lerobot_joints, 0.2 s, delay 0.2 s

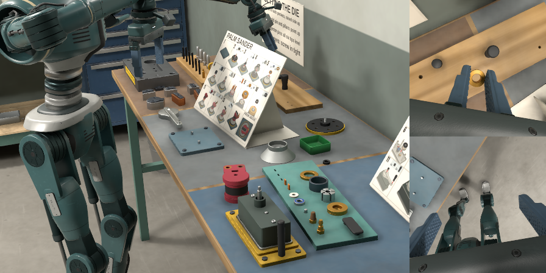R joints 106 41 -87 113 -74 97 -107, 392 -139 328, 0 0 -100, 0 -100 0, 110. L joints 80 82 -92 62 -76 55 -21, 471 654 164, 42 2 -91, 4 -100 0, 21. Torso joints 510. Base. Camera 1245 -1622 832, -39 83 -39, 91 40 -6
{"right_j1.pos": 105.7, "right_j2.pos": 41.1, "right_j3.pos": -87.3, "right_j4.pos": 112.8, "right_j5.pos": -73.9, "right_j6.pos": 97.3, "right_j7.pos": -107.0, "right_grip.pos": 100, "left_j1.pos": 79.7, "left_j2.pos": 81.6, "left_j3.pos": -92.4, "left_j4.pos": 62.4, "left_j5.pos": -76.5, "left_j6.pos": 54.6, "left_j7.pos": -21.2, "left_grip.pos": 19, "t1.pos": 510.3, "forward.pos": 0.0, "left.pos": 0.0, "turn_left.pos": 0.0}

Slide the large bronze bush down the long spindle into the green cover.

{"right_j1.pos": 105.6, "right_j2.pos": 41.2, "right_j3.pos": -87.3, "right_j4.pos": 112.7, "right_j5.pos": -73.9, "right_j6.pos": 97.2, "right_j7.pos": -107.1, "right_grip.pos": 100, "left_j1.pos": 79.7, "left_j2.pos": 81.5, "left_j3.pos": -92.4, "left_j4.pos": 62.3, "left_j5.pos": -76.5, "left_j6.pos": 54.6, "left_j7.pos": -21.2, "left_grip.pos": 0, "t1.pos": 510.3, "forward.pos": 15.7, "left.pos": -20.7, "turn_left.pos": 0.0}
